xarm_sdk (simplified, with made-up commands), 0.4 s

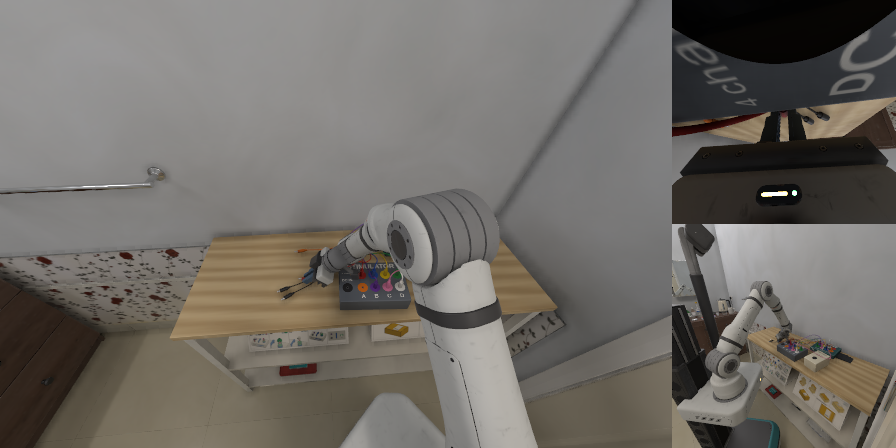R 205 581 17, -41 49 -76, -76 -65 -1, 10. Base. Head 46 43. Camera -19 209 663, 51 53 -68, 72 -69 0
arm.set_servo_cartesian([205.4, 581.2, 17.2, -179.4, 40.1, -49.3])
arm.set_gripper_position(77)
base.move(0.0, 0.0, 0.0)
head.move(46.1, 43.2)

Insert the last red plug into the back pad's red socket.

arm.set_servo_cartesian([197.5, 593.0, 51.7, -175.9, 39.4, -44.1])
arm.set_gripper_position(42)
